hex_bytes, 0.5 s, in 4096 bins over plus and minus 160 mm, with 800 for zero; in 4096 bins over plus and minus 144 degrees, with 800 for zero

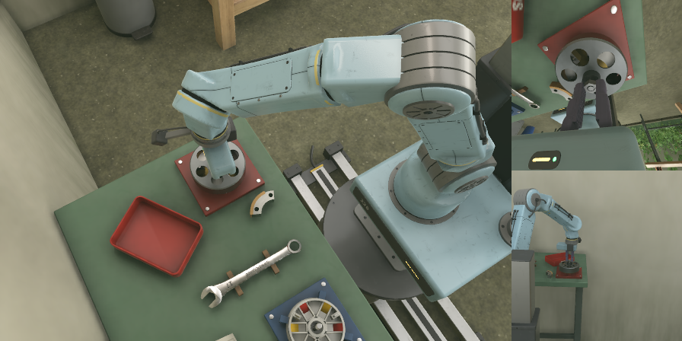R -76 786 374, 0 100 0, -33 0 95, 17. Camera 1692, 0 92 39, 100 -1 0

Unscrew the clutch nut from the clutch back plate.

85D7D37FF8028044B4FFC
